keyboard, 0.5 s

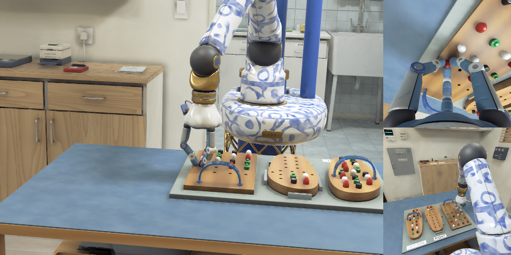R 37 429 1413, 0 100 -1, 100 0 1, 10, tips 0 -13 147, 13 7 147, -10 6 147. Base. Camera 1269, 1 24 97, 100 -3 0

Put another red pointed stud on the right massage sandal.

> d8 r37 s5 q1 x10 thumb 0 2 -1 index -3 -1 -1 middle 2 -1 -1
